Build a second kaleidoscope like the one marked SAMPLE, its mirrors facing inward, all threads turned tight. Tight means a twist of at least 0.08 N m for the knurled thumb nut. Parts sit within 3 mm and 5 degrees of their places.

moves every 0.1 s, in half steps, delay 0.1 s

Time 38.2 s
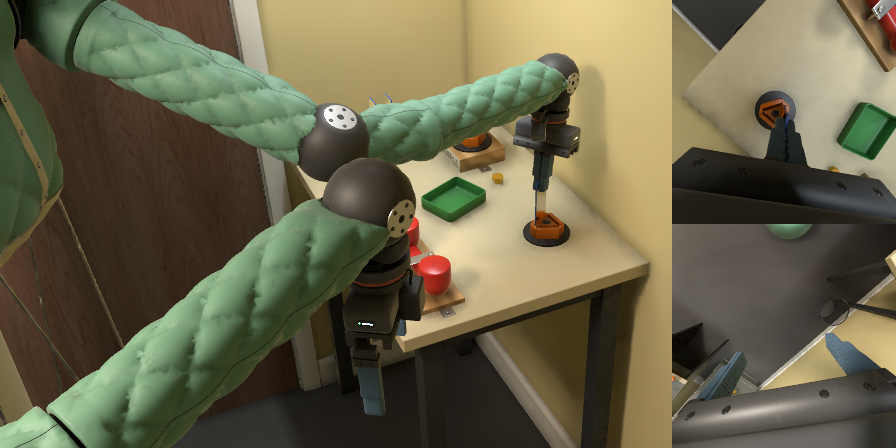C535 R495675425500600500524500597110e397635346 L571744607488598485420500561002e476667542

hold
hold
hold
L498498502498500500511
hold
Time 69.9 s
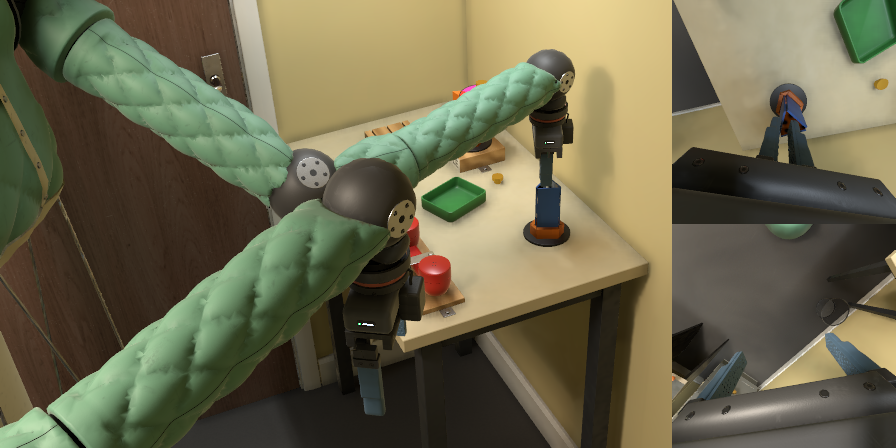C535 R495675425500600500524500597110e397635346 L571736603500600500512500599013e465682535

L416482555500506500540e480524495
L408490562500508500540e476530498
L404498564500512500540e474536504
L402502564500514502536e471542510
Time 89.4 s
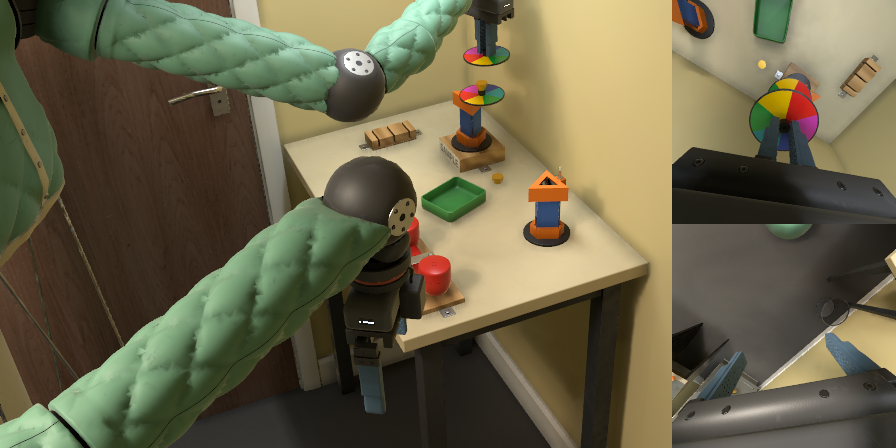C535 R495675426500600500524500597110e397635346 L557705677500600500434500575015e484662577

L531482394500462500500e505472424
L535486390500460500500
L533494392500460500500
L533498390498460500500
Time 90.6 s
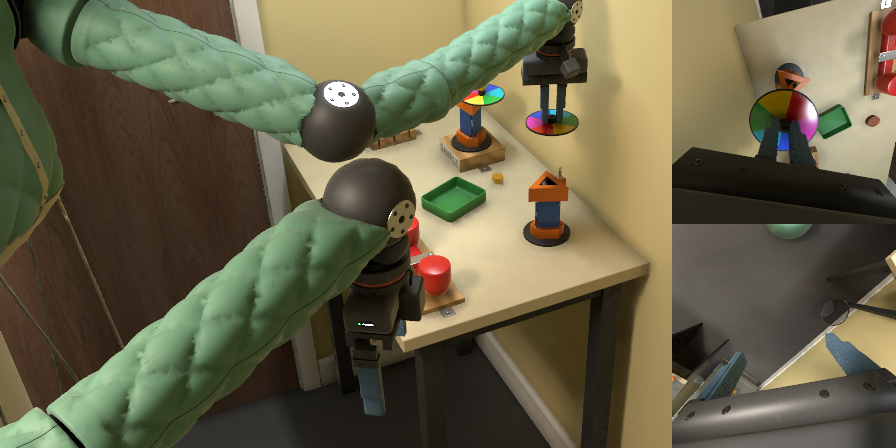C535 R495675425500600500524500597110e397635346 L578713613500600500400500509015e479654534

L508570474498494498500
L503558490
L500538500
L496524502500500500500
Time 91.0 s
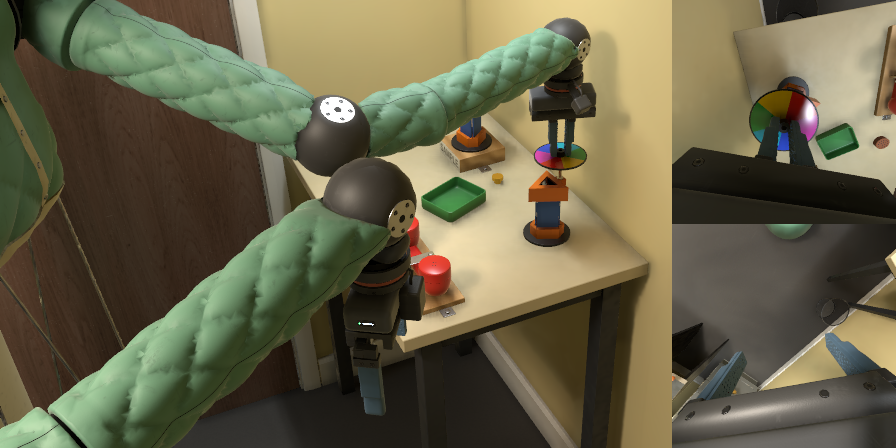C535 R495675425500600500524500597110e397635346 L580727608500600500400500505015e477660534

L496508502
hold
hold
hold
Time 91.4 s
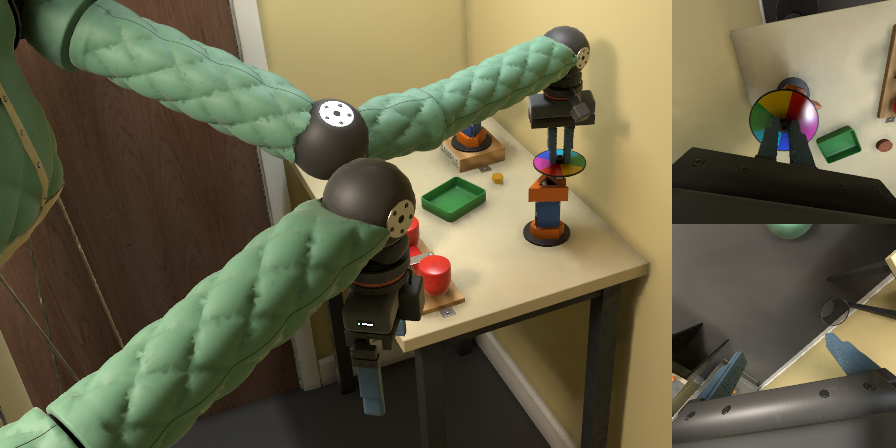C535 R494675425500600500524500597110e397635346 L579729607500600500400500505015e476661534

L500498504
hold
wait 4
L498498504
L500502506
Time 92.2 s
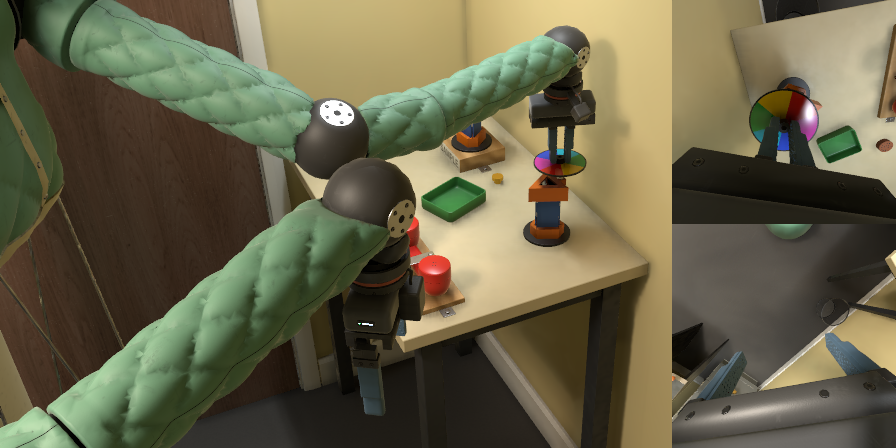C535 R495675425500600500524500597110e397635346 L580729608500600500400500505015e476661534

L501504508
L500506506
L500506504
L498508502
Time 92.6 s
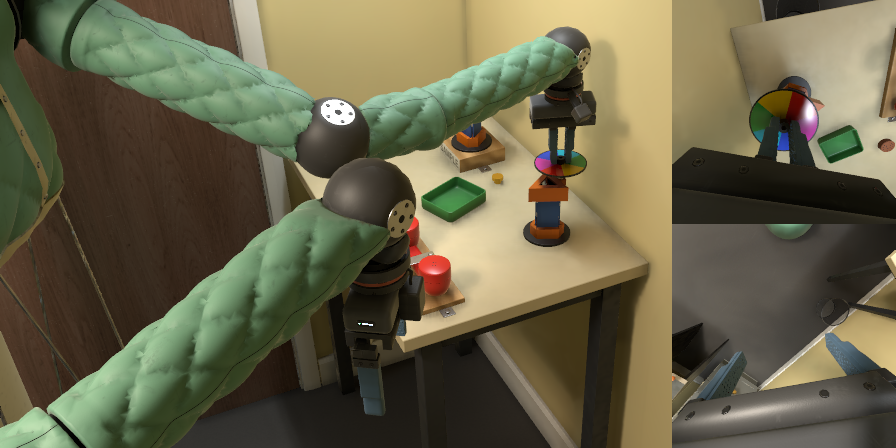C535 R495675425500600500524500597110e397635346 L580730608500600500400500505015e477662535

L498506502
L498508502
L498508502
L498510504
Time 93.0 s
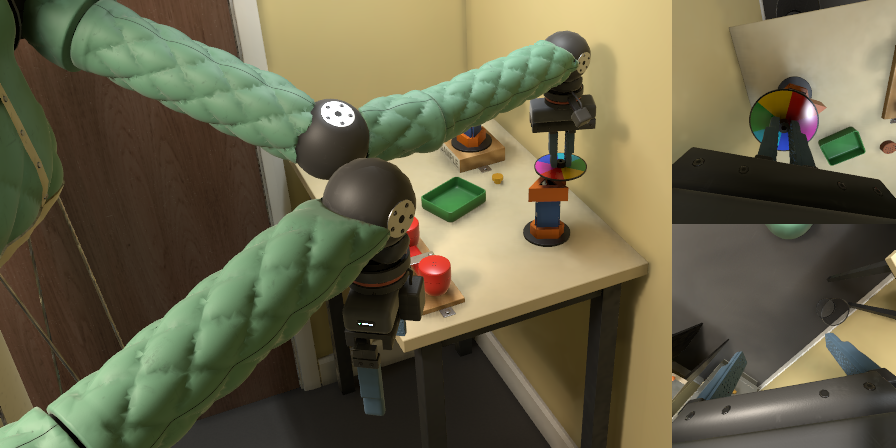C535 R495675425500600500524500597110e397635346 L580732608500600500400500505015e476663536

L498508502
L498508502
L498508502
L498508502
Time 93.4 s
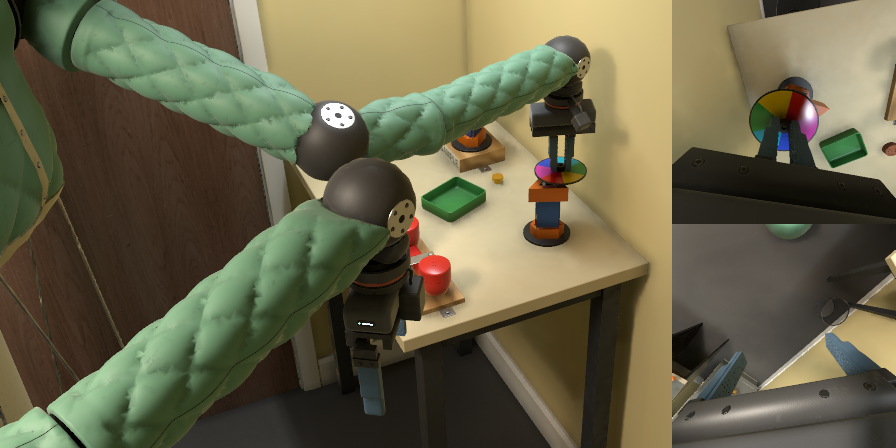C535 R495675425500600500524500597110e397635346 L580734608500600500400500505015e476664536

L498508502e505500518
L498508502e505500518
L498506502e507502520
hold
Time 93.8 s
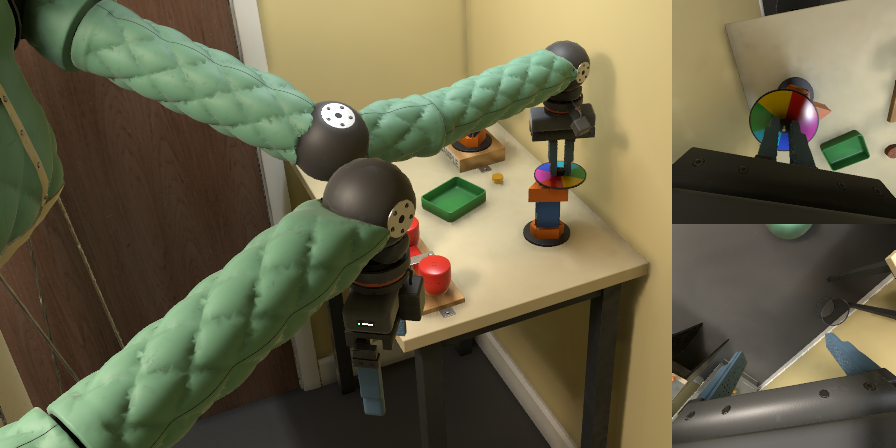C535 R495675425500600500524500597110e397635346 L580736608500600500400500505015e476664537

hold
hold
L498498504500500500515
hold
hold
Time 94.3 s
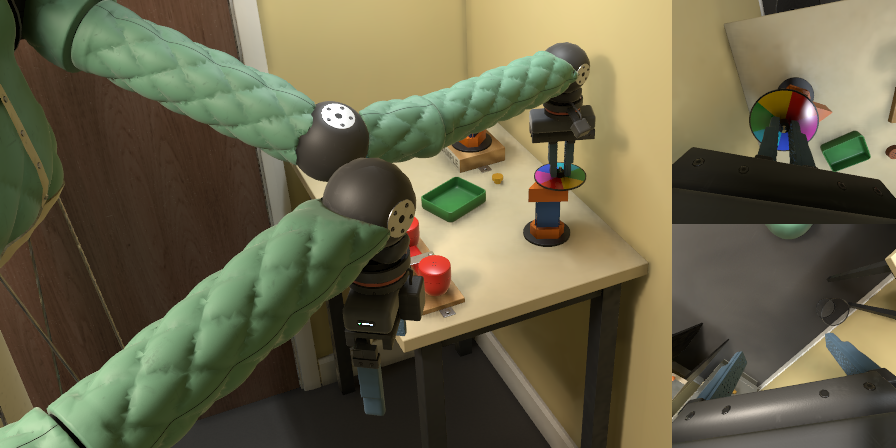C535 R495675425500600500524500597110e397635346 L580737608500600500400500505015e476664537

hold
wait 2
L498484502
L498468504
L493458514
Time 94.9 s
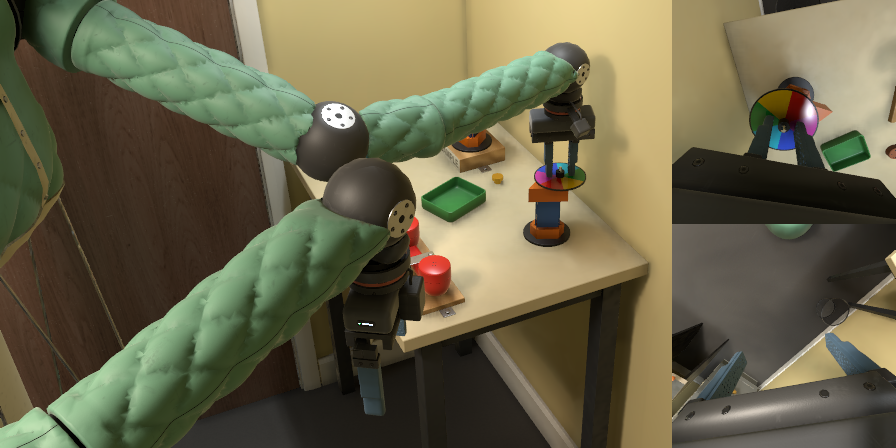C535 R495675425500600500524500597110e397635346 L580736608500600500400500505030e476664537

L484462531500498500500
L470480558500494500500
L459506582500492500515
L452528597500490500500
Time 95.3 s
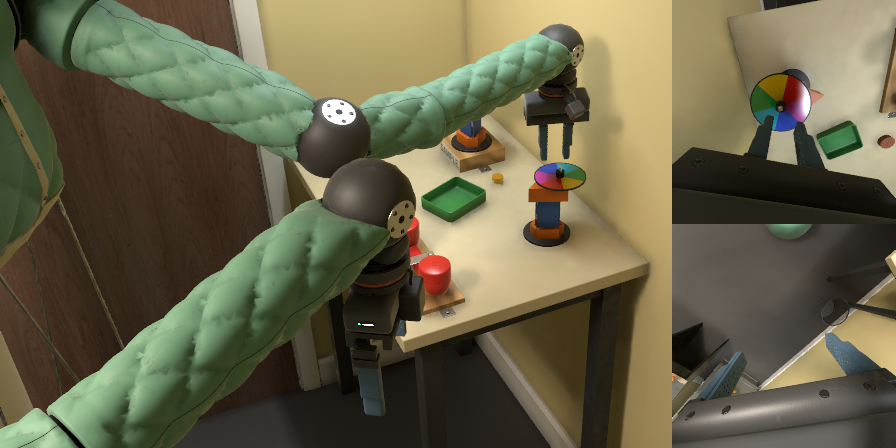C535 R494675425500600500524500597110e397635346 L577730614500600500400500504030e477662537

L452540599500488500500e506524559
L454546595500486500500
L456548589500486500500
L454554589500486500500
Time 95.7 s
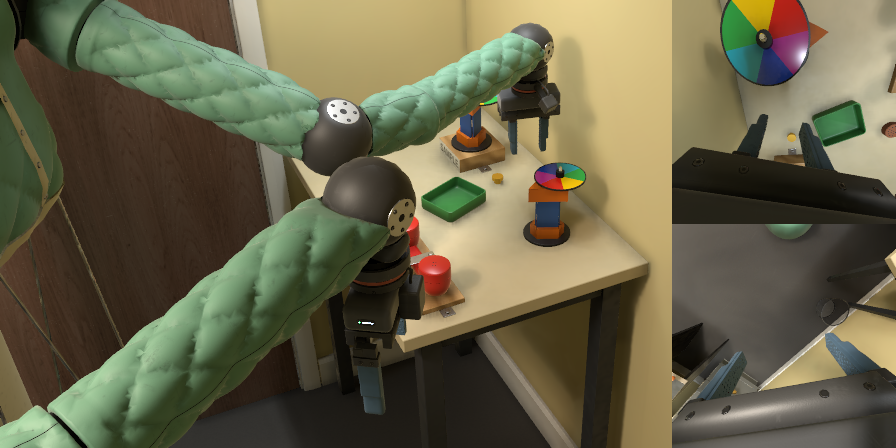C535 R495675426500600500524500597110e397635346 L568737633501600500400501495045e477667545

L457560585500488500500
L463558572500490500500
L470558556
L482554537500496500500
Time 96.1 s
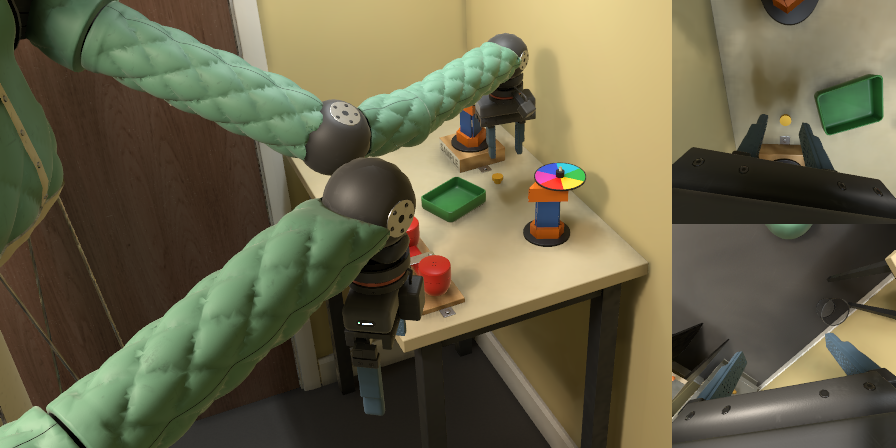C535 R494675425500600500524500597110e397635346 L560749650500600500401500487045e476674556

L491546517
L494534506
L496520502e501504520
L498508500
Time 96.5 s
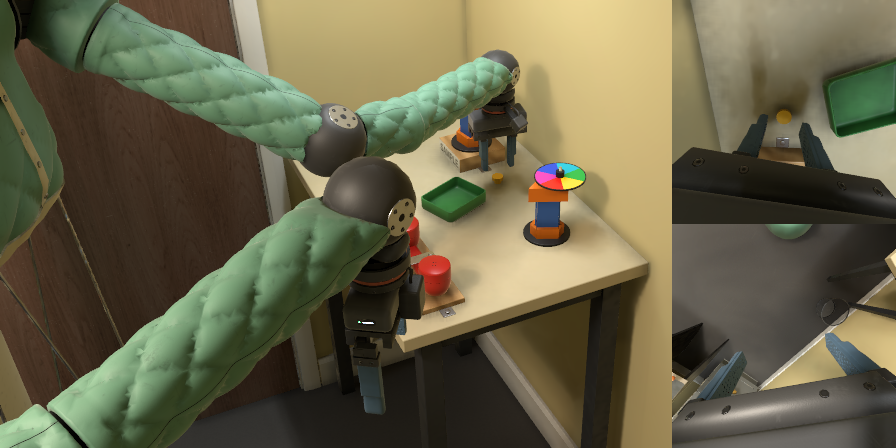C535 R495675426500600500524500597110e397635346 L557760655500600500401500485045e475679562

hold
hold
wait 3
L498496498
hold
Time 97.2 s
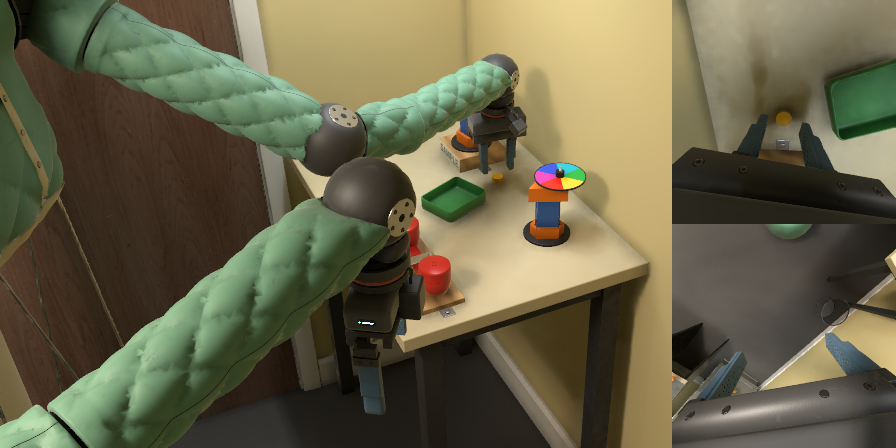C535 R495675426500600500524500597110e397635346 L557761655500600500401500485045e475678563

hold
hold
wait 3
L498506502
L498514502
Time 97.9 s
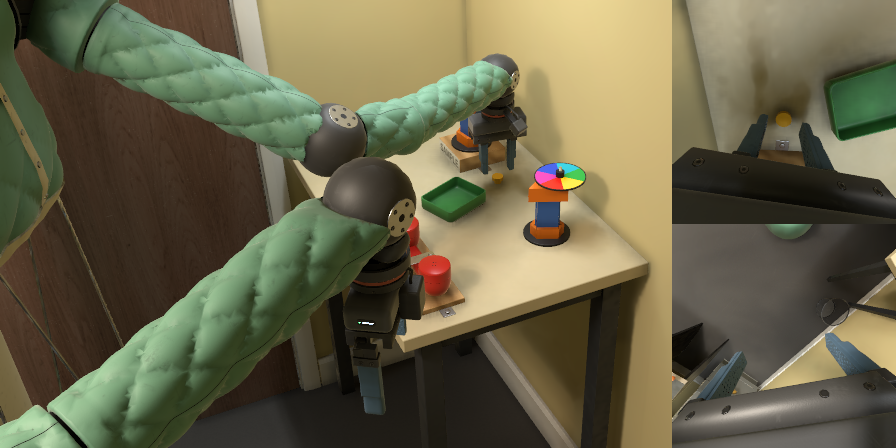C535 R495675426500600500524500597110e397635346 L557761655500600500401500485045e475678562

L498522502
L498524502
L498520502
L498512500
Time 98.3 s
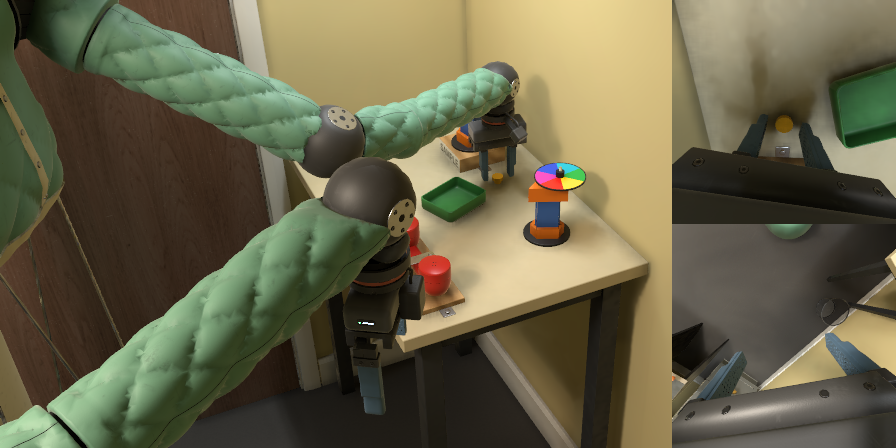C535 R495675426500600500524500597110e397635346 L557766655500600500401500485045e474680564

hold
hold
L498496502500500500460
L498498502500500500460
L498498502500500500460
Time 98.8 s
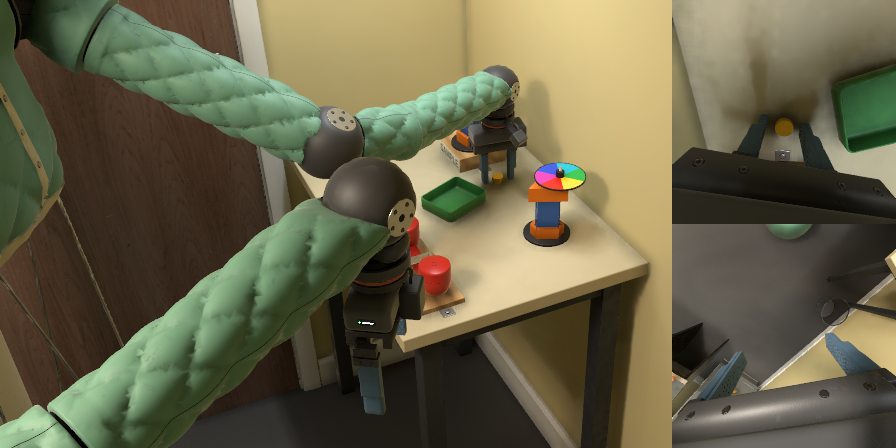C535 R495675426500600500524500597110e397635346 L557767655500600500401500485045e473681565

L498498500500500500462
L498496500
hold
hold
hold
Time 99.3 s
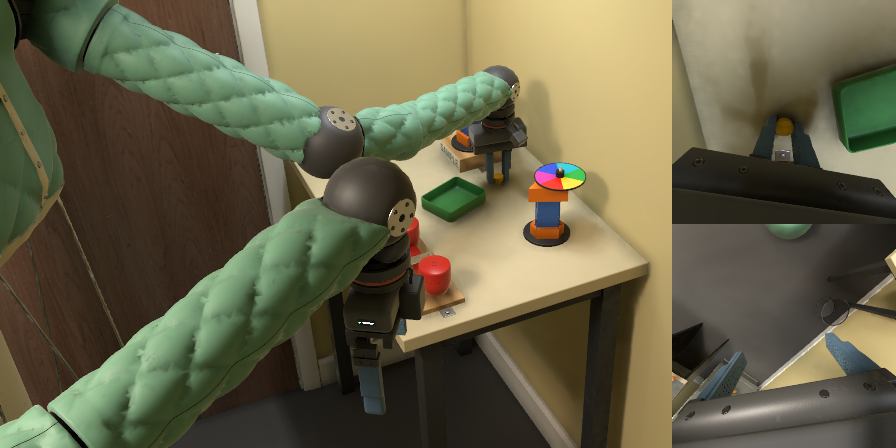C535 R495675426500600500524500597110e397635346 L557767655500600500401500485022e473681565

L498482500
L498464498
L507438482
L514420463500498500500
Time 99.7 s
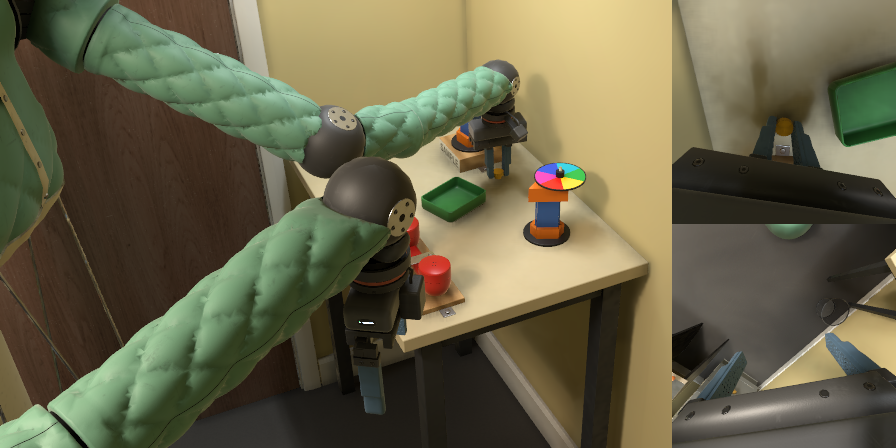C535 R495675426500600500524500597110e397635346 L558763654500600500401500485022e474680564

L524412443500494500500e517458457
L530414432500492500500e517454455
L535418422500492500500e515454455
L537422420500492500500
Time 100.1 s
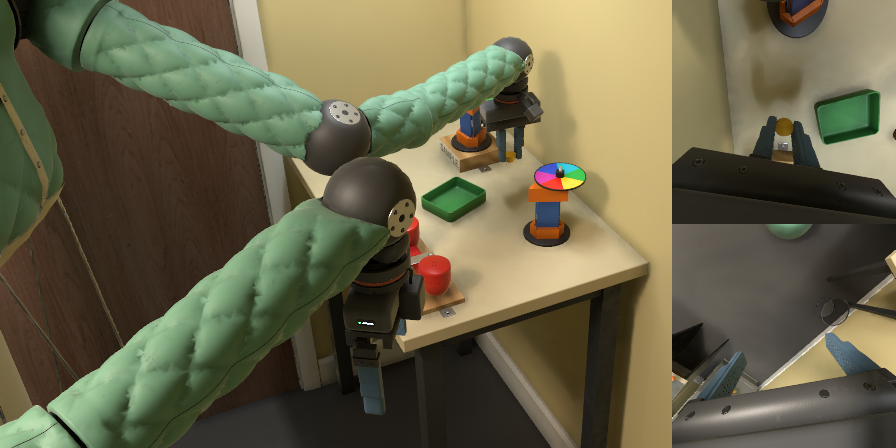C535 R495675425500600500524500597110e397635346 L563746642500600500402500481022e477672553

L537426420500490500500
L537428418498490500500
L539434416498490500500
L537442420500492502500
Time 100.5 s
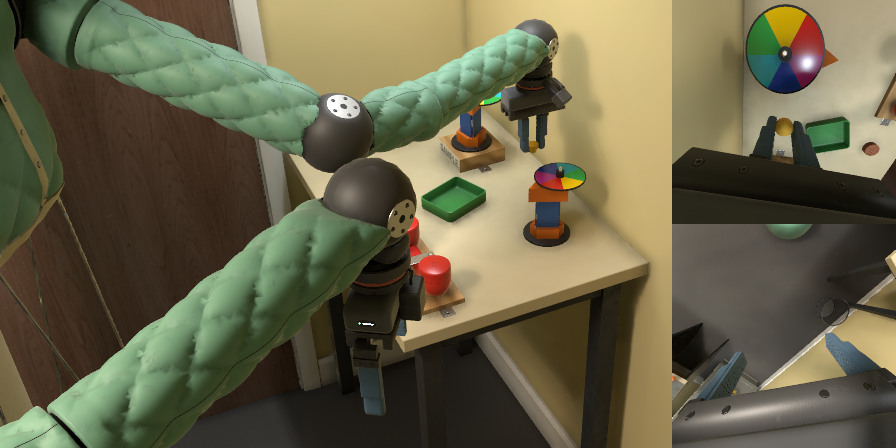C535 R495675425500600500524500597110e397635346 L571731625501600500403501474022e478663541

L533458426500494500500
L530470436
L519498457
L511518477
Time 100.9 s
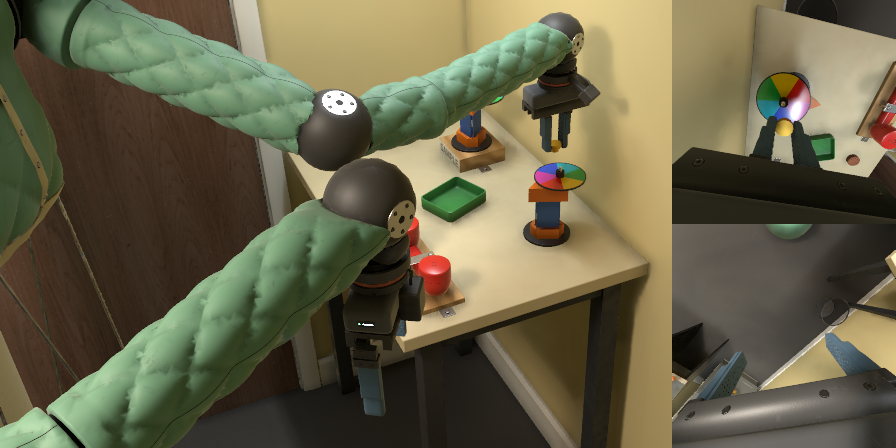C535 R495675425500600500524500597110e397635346 L578724611501600500404501471022e478658534

L505528490e507506520
L500520500
L498508502
hold
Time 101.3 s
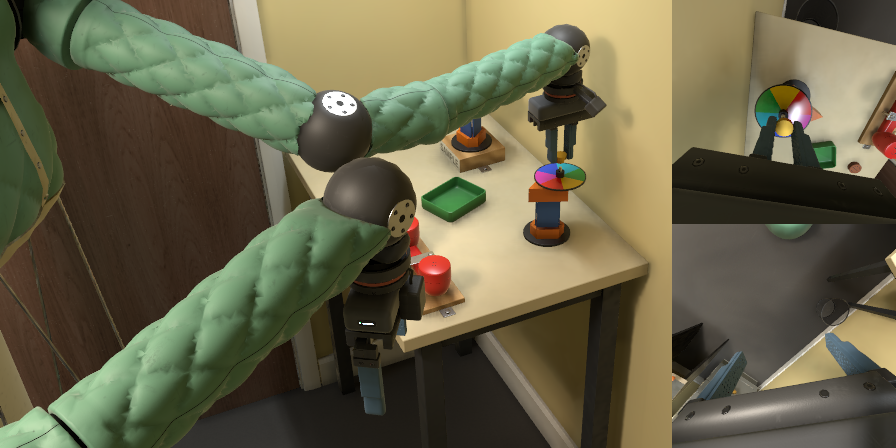C535 R495675426500600500524500597110e397635346 L580729608500600500404500471022e478658534

hold
hold
hold
hold
L498500506
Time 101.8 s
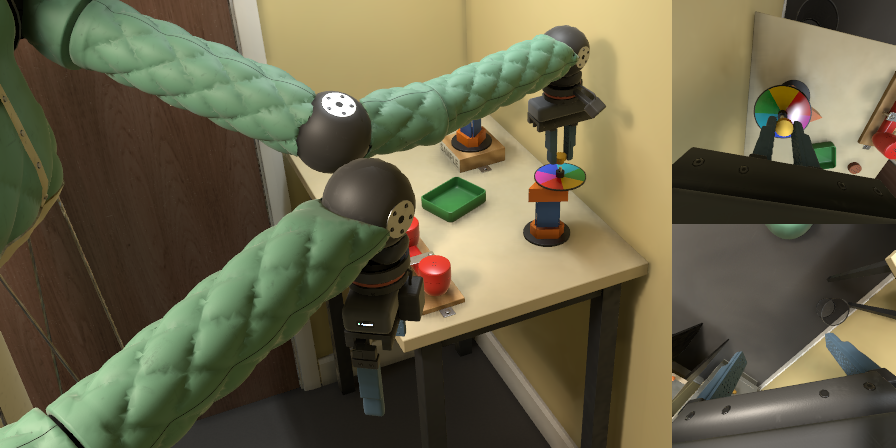C535 R494675425500600500524500597110e397635346 L580729608501600500404501471022e477658533

L498500508
hold
hold
hold
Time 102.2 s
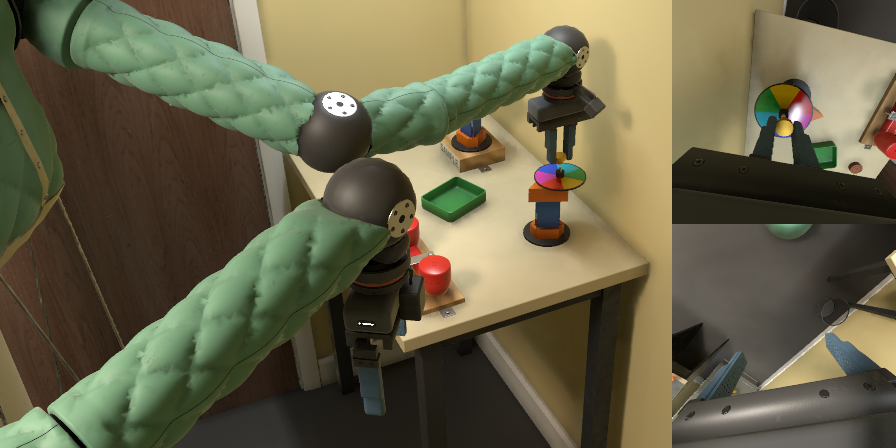C535 R495675425500600500524500597110e397635346 L580729609501600500404501471022e478658534

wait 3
L500500502
L500502500500498502500
L500504500
L500506502
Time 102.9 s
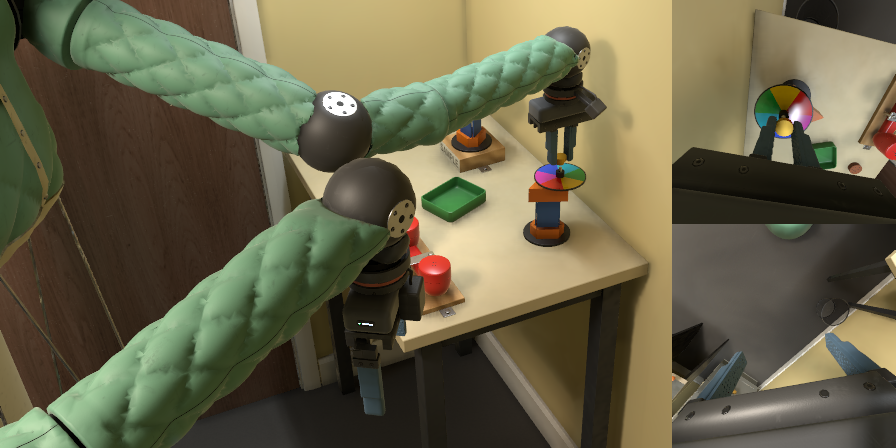C535 R495675425500600500524500597110e397635346 L580730608500600500405500470022e478659534

L500506504
L498506502
L498506502
L498508502
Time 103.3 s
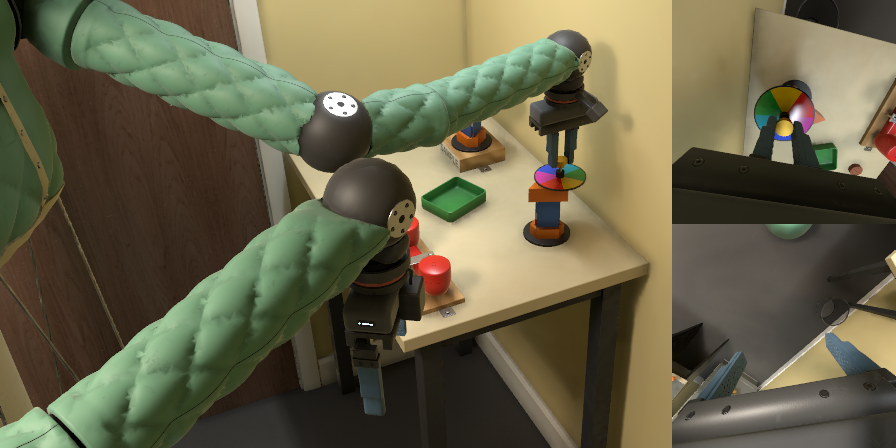C535 R495675425500600500524500597110e397635346 L580731608500600500405500470022e478659535

L498506504
hold
L498498502
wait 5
L498498502500538500500
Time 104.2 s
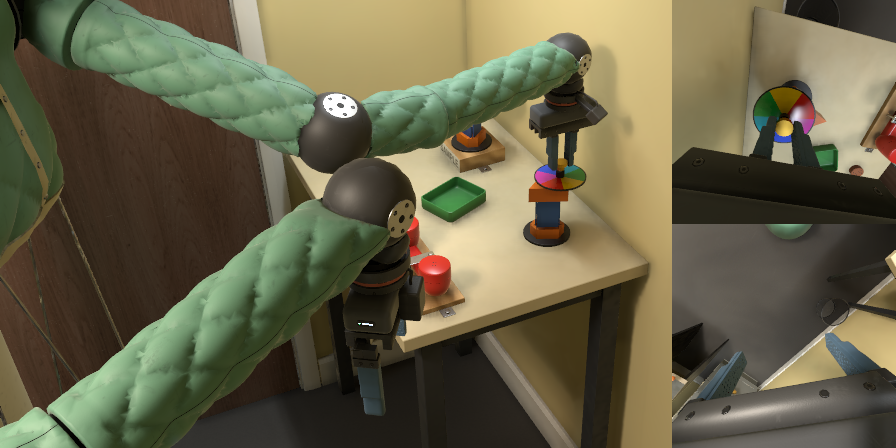C535 R495675425500600500524500597110e397635346 L580733608500600500405500470022e478660535

L498498502500572500500
L496498504500570500500
L496498504500550500510
L498498504500526502509
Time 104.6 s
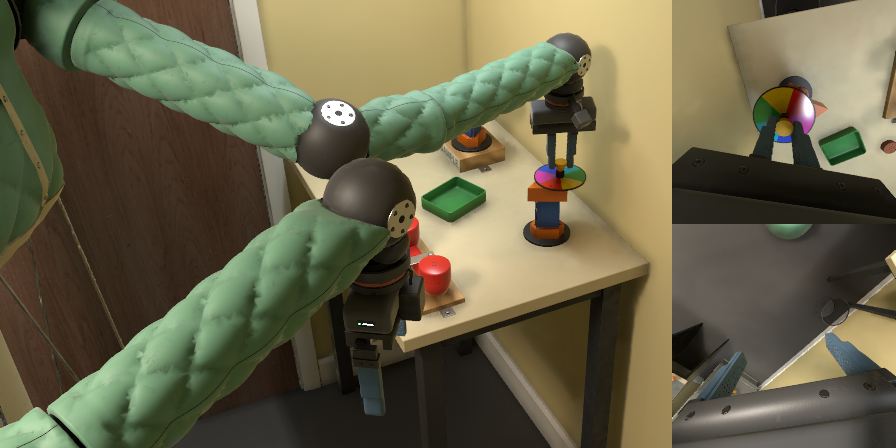C535 R495675425500600500524500597110e397635346 L580733608500600500400500510022e477662536

L498498504500502502500
L498498504500456500500e513486517
L498498502500410498500
L500496500500386498500
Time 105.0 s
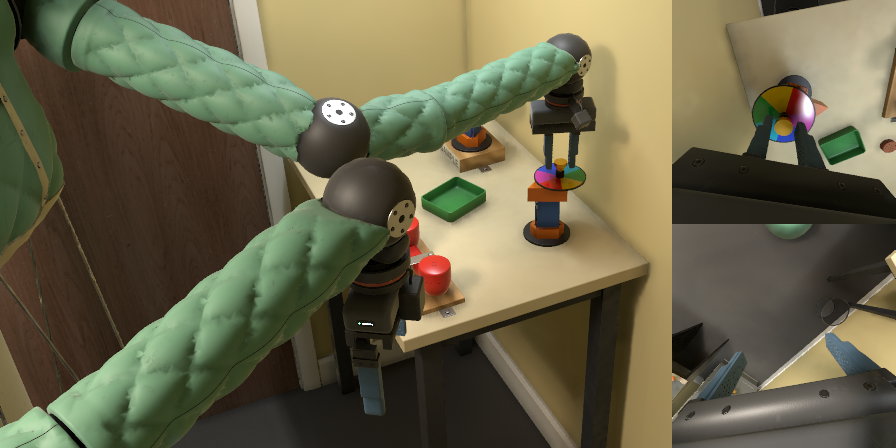C535 R495675425500600500524500597110e397635346 L580733609499600500400499497031e477662536

L498496502500386500500
L498496502500410500500
L498498504500438500469
L498498502500468500500e511492519
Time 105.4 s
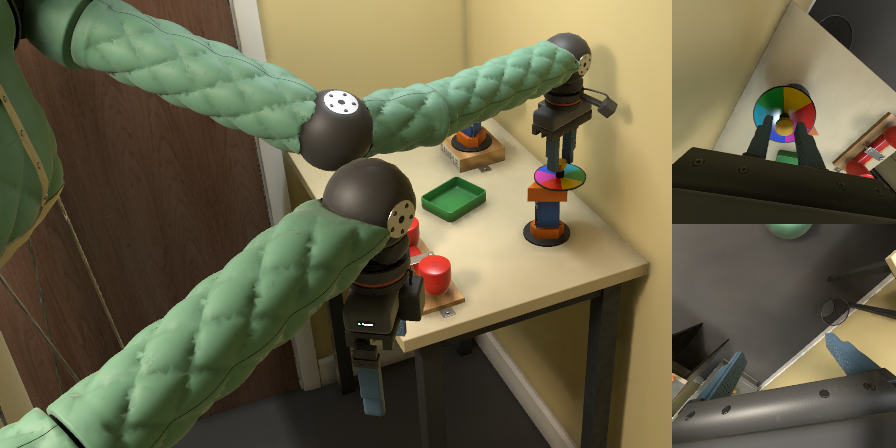C535 R495675425500600500524500597110e397635346 L580733608499600500426500433031e478659535

L498498504500496500500
L498496502500544500500
L498498502500588500500
L498498502500614500500
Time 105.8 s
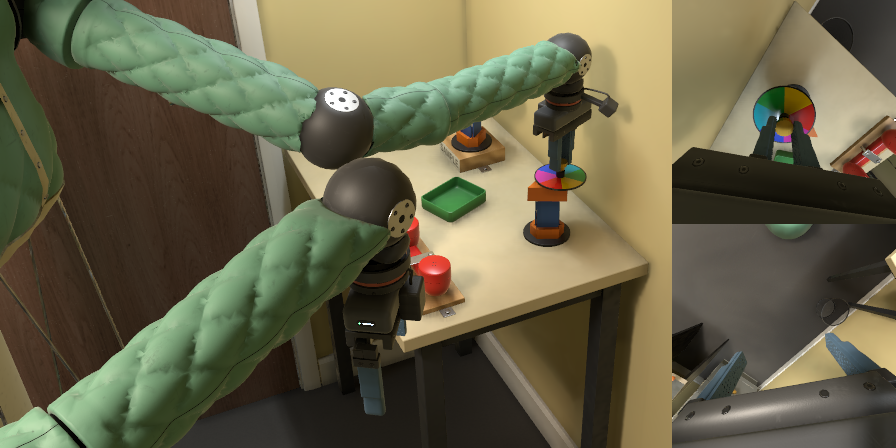C535 R495675425500600500524500597110e397635346 L580733609499600500419500442022e478658535

L498498504498616500500e500520526
L496498504498616500500
L498498504498618500500
L498498502500620502500
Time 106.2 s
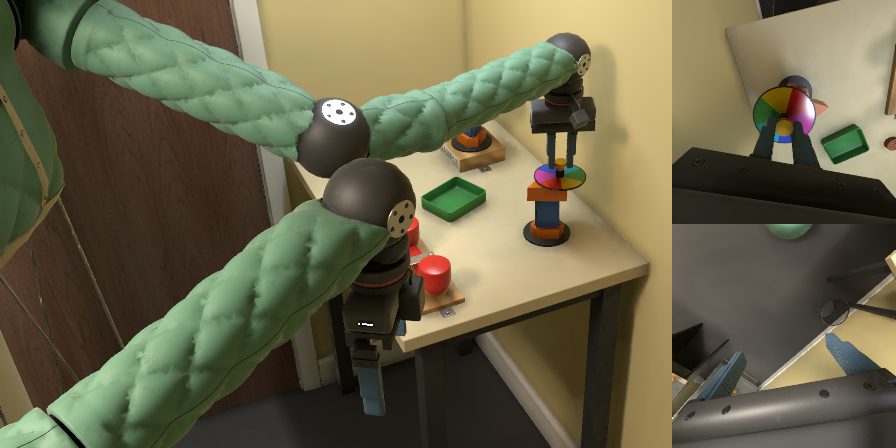C535 R495675425500600500524500597110e397635346 L580733608500600500402500520022e477662536

L498498504500618502500e498522530
L498498502500616500500
L498498502498618500500
L496500502498620500500e498524532
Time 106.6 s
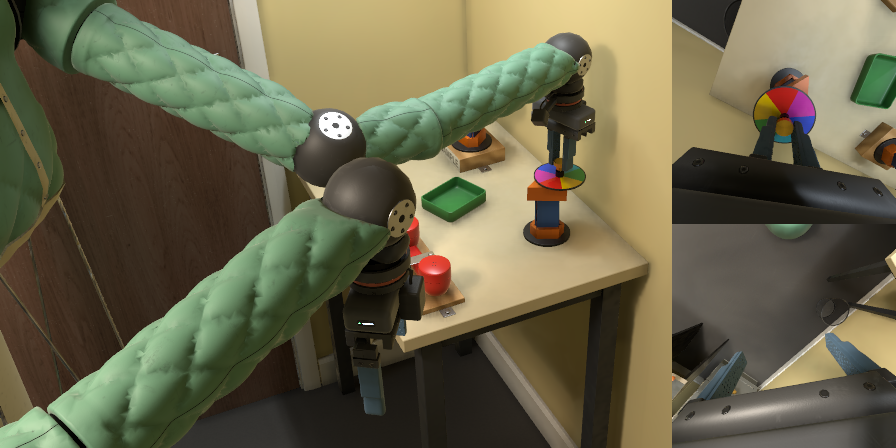C535 R495675425500600500524500597110e397635346 L580733608500600500450500586022e475667538

L498498504500618500500
L498498504500618500500
L498498504500610500500e498524534
L498500504500586500500
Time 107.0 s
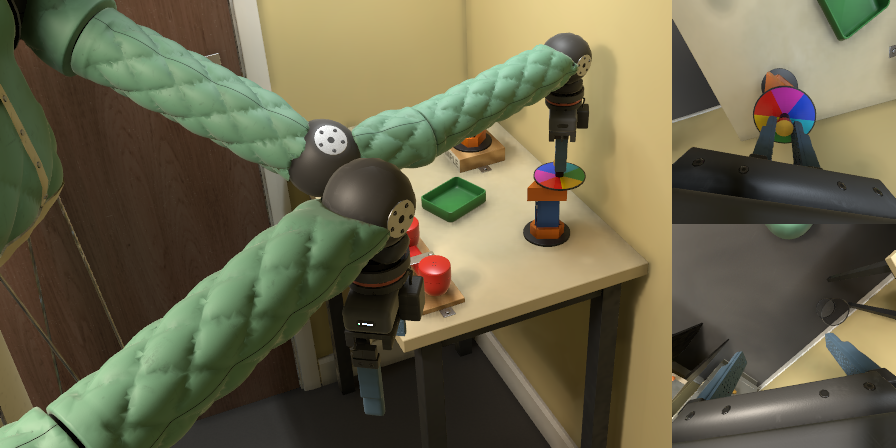C535 R495675425500600500524500597110e397635346 L580733609499600500530500596022e473673541

L498500502500560500500
L498498502500542500500
L498498504500540500500
L498498504500540500500
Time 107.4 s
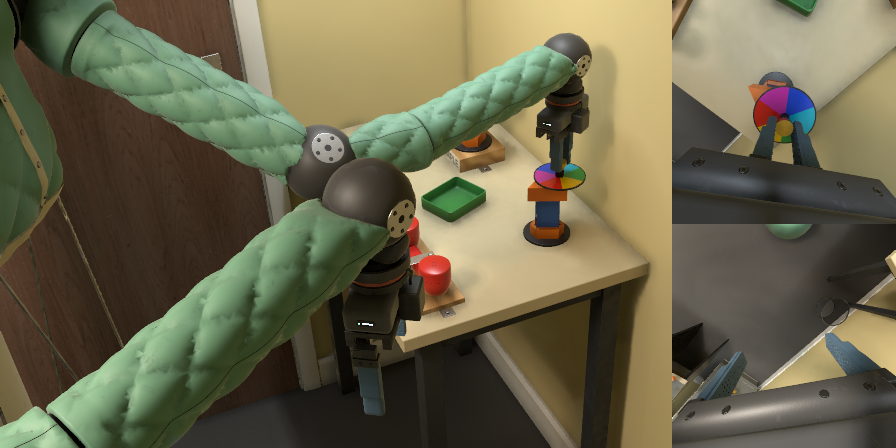C535 R495675425500600500524500597110e397635346 L580733608499600500567500574022e471677543

L498498504500544500500e507502520
L498498504500568500500
L498498502500598500500
L498500504500614500500e495522540
